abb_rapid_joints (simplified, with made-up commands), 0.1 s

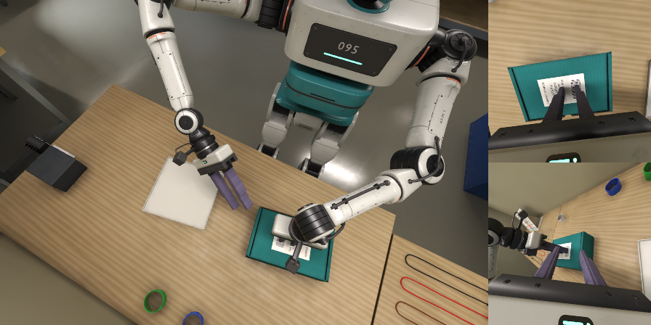R joints 119 46 -147 104 -149 -14 -46, 553 -117 187, 44 72 -53, 5 -61 -79, 50. L joints 74 4 -68 53 64 -96 50, 576 46 91, 1 1 -100, 9 -100 0, 26. Torso joints 362. Base. Camera 708 -65 809, -40 -13 -91, -37 93 3
T_ROB_R: MoveAbsJ [119.4,46.1,-146.8,104.4,-149.3,-13.7,-46.5], v10, fine, tool0;
T_ROB_R: g_MoveTo 50.5;
T_ROB_L: MoveAbsJ [73.8,3.7,-68.3,52.9,64.0,-95.7,49.9], v10, fine, tool0;
T_ROB_L: g_MoveTo 26.0;
Set_torso [361.7];
Set_base [0.0,0.0,0.0];

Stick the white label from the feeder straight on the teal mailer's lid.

T_ROB_R: MoveAbsJ [119.7,46.1,-146.9,104.7,-149.3,-13.6,-46.5], v20, fine, tool0;
T_ROB_L: MoveAbsJ [75.5,5.5,-69.2,55.7,66.8,-97.1,51.2], v150, fine, tool0;
T_ROB_L: g_MoveTo 27.0;
Set_base [0.1,-0.1,0.0];
